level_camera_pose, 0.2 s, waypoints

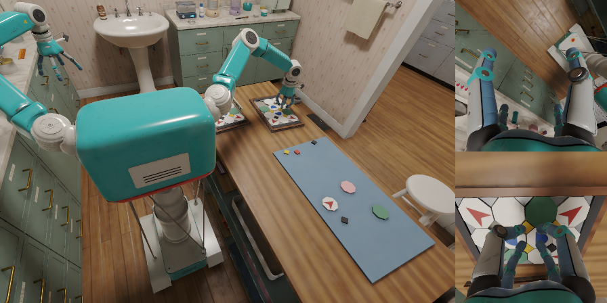R 360 706 1028, 0 100 -1, -44 -1 -90, 28, tips 0 -21 123, 21 0 123, 0 20 123, -21 0 123. L -694 494 892, 0 100 0, 91 0 41, 126, tips 0 73 123, 73 0 123, 0 -73 123, -73 0 123. Base. Camera 768, 4 74 68, 100 -6 0
R590676507500600499456499410028t500500500i500500500m500500500r500500500 L327624473500600500591500541126t500500500i500500500m500500500r500500500 B500500500

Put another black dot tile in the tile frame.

R594674499500600499452499412029t500499500i501500500m500501500r499500500 L326623473500600500591500541126
